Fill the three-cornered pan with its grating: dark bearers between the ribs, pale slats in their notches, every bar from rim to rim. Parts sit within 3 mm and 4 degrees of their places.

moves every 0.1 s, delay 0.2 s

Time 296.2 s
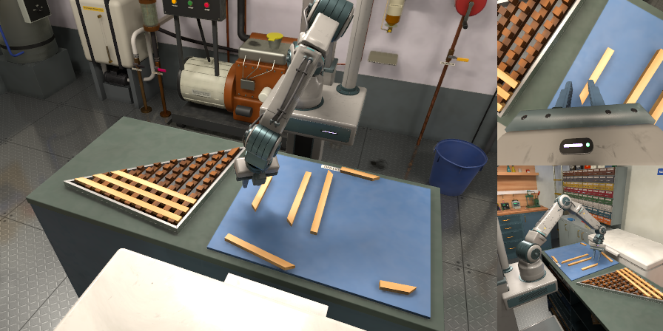C539 R508683448493591540598500518030e550574483

R559501493500518500500
R559503493500518500500
R556505493500518499500
R550506493500518499500
R542508494500516499500
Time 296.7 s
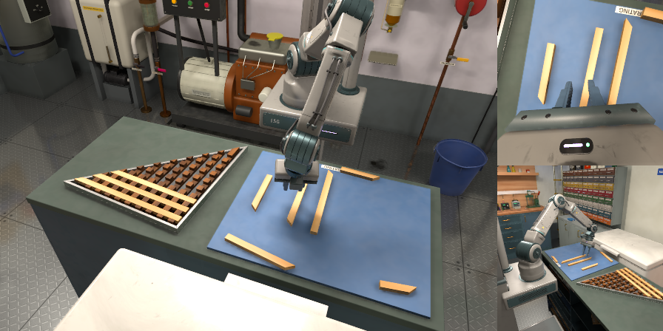C539 R534683445504591540599500489030e560574484

R534510496500513499500
R525511497500508499500
R516510498500505500500
R508506499
hold
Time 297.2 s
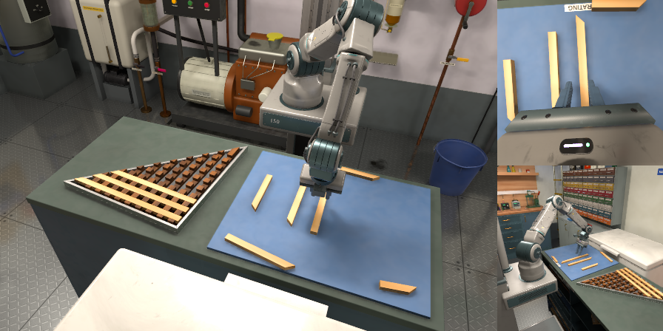C539 R552688443514591539595499467030e566576483

hold
hold
R500505500
R500510500
R499514500e503509495
R499513500
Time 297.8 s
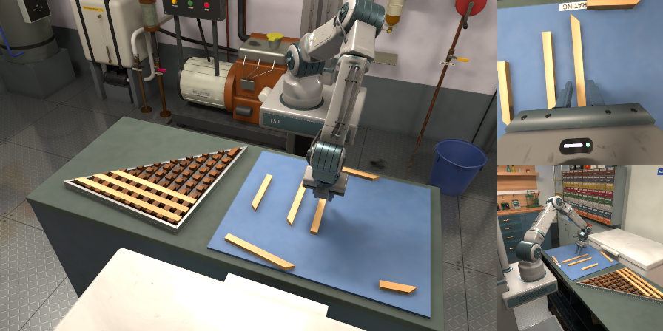C539 R554690443514591539594499466030e567578482

R500510500
R500505499
R500502500
hold
R500500501500500500470
